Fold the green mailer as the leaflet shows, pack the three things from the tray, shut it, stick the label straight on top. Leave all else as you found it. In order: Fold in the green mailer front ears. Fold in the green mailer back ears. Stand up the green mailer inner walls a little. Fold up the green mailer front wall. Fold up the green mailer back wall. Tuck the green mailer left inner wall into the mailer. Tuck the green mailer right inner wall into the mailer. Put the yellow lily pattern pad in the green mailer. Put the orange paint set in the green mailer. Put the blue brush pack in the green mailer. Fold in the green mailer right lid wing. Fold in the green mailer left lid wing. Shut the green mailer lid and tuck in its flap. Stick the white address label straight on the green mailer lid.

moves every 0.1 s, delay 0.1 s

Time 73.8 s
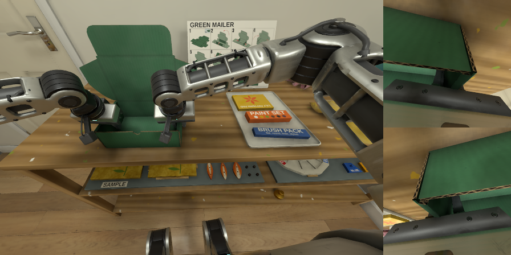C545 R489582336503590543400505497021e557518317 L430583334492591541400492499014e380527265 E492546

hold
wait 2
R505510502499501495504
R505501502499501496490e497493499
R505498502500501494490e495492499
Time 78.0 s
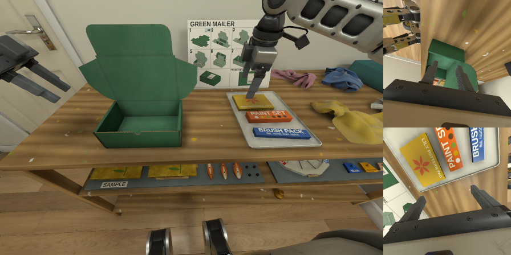C545 R549554356500599511493511401110e599517301 L414544326554584510484499599045e376523254 E492546

R538536531503493499500 L491490512506488467500
R533541523 L490490512505488469500
R520528512 L493494507504492481500
R506510504 L498498502
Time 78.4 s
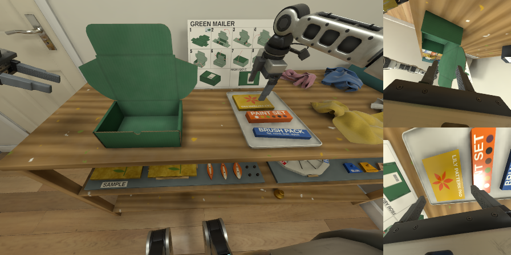C545 R565567369499599515505515401110e602523300 L409539331584547527470500595045e373530247 E492546

R500501501
hold
hold
hold
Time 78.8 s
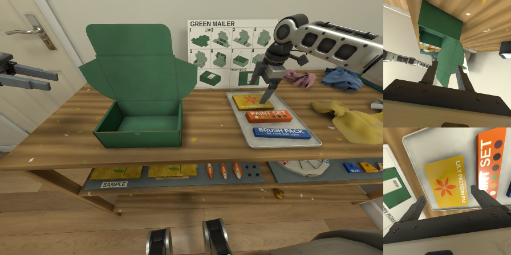C545 R567570371499599516505516401110e602524299 L409539332586542530467500595045e373531246 E492546

R499499499 L500500499
L500500498
R500499499
hold
hold
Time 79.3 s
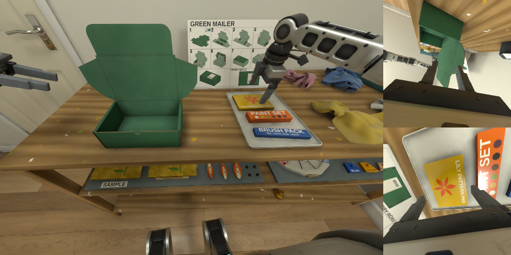C545 R567569370499599516505516401110e602524299 L409539332586542530467500595045e372531246 E492546

R500514500
R500527501
R501526501
R500516501
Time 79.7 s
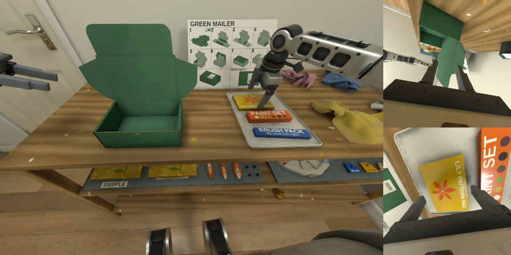C545 R567577370499599516505516401110e603526299 L409539331586542530467500595045e372531246 E492546

R499508504499500500500
R499505507498500500500
R499504504498500500500
R500504501497500500500
